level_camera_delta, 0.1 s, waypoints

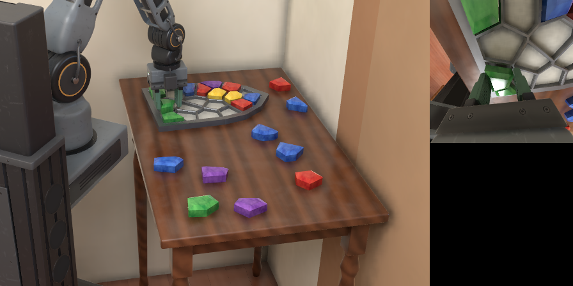R -101 855 1678, 1 100 1, 96 -1 28, 44. Base. Camera 1680, 1 50 86, 100 -3 0

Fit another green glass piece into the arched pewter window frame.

R500505500500500500493 B500500501
